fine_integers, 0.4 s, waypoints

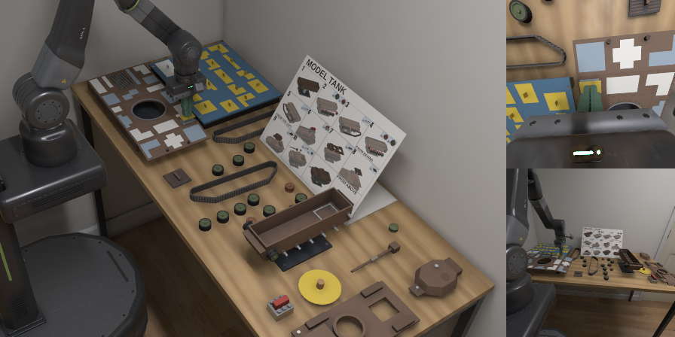R 460 -71 894, 0 0 -100, -100 1 0, 1. Base. Camera -302 -1422 2102, 44 58 -68, 82 -56 5
46043,-7084,89363,22047,-22368,49,102,0,0,0

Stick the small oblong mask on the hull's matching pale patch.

46036,-7074,89020,22090,-22316,52,46,-55,-7,7
